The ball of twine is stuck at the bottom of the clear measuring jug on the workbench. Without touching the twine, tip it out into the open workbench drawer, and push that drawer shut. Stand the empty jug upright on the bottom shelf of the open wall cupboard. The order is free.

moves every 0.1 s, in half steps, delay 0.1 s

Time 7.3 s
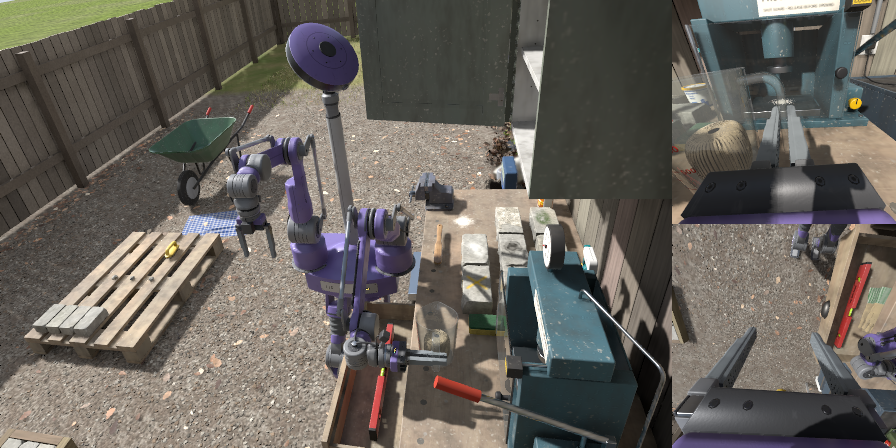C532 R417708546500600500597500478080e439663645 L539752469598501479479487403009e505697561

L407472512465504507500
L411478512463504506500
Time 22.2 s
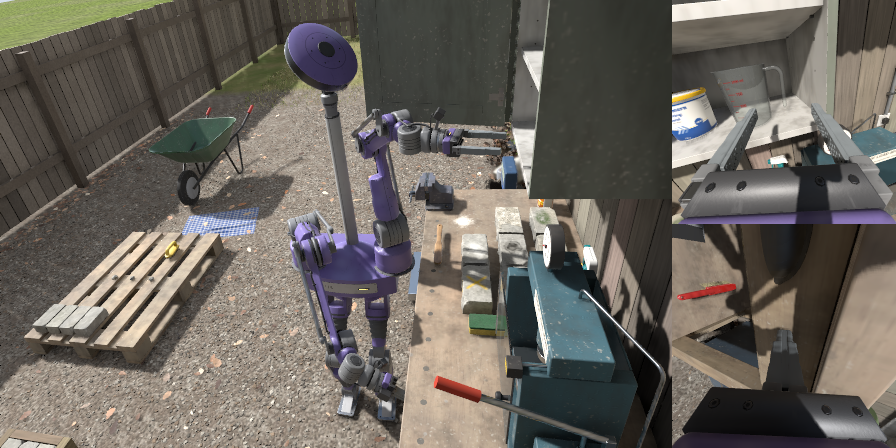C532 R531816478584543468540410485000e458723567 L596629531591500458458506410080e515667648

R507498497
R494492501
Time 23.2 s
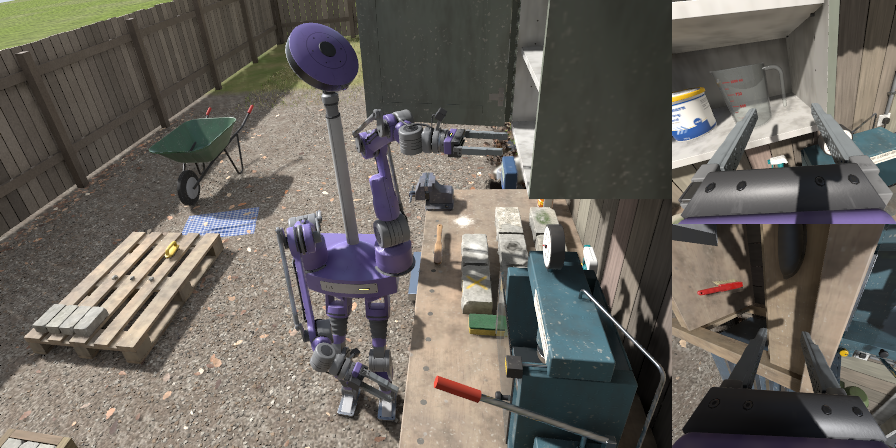C532 R506807486584542467539409484064e445709570 L596629531591500458458506410080e515667648

hold
hold
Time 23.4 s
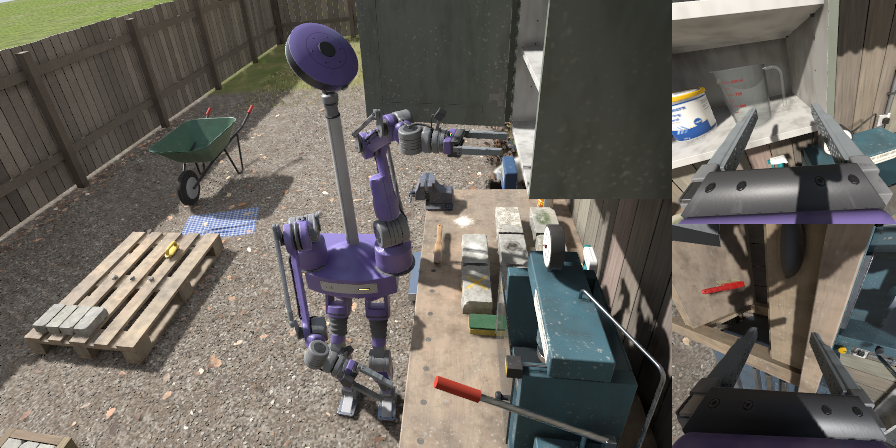C532 R503806487584543467540409485080e444708571 L596629531591500458458506410080e515667648

hold
R500500500
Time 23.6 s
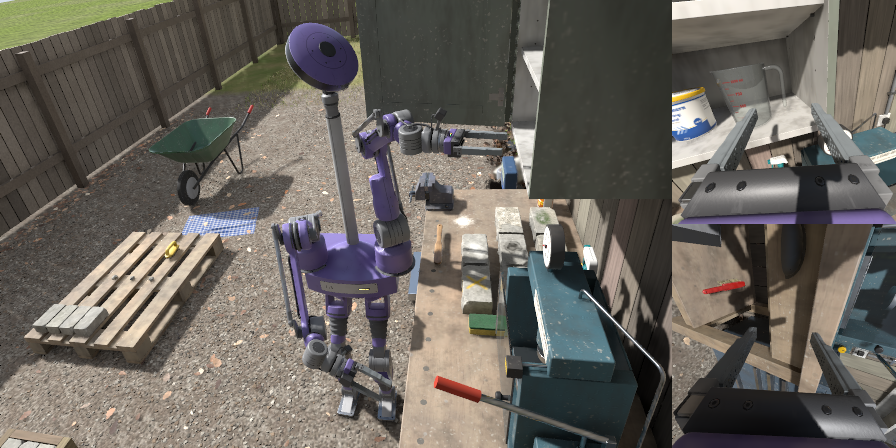C532 R503806487584543467540410485080e444708571 L596629531591500458458506410080e515667648

hold
hold
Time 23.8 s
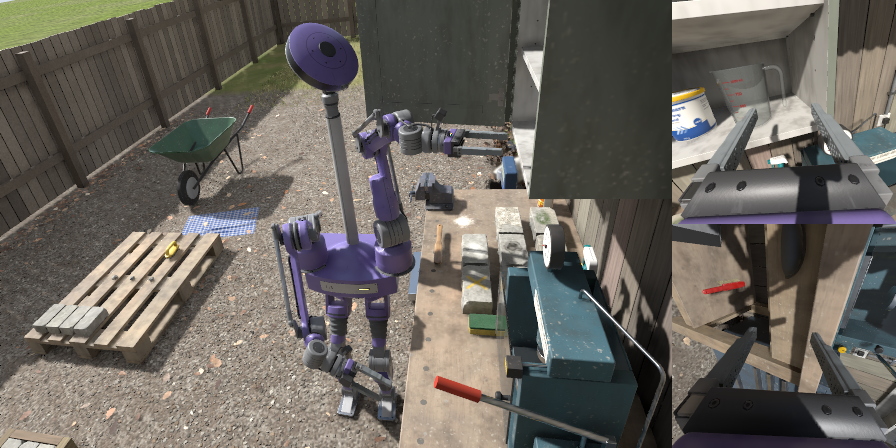C532 R503806487584543467540410485080e444708571 L596629531591500458458506410080e515667648

hold
hold
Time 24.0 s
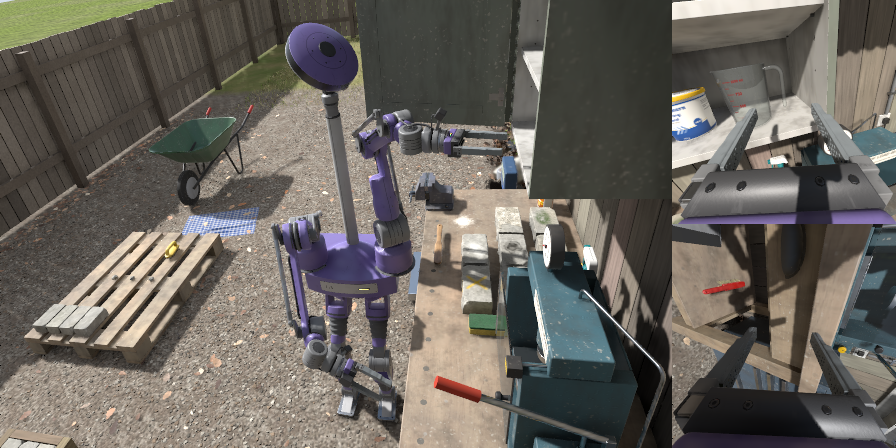C532 R503806487584543467540410485080e444708571 L596629531591500458458506410080e515667648

hold
hold
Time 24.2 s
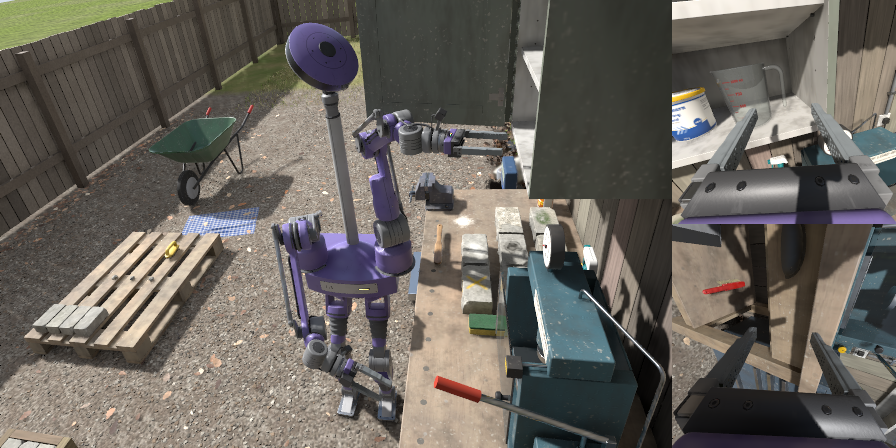C532 R503806487584543467540410485080e444708571 L596629531591500458458506410080e515667648

done
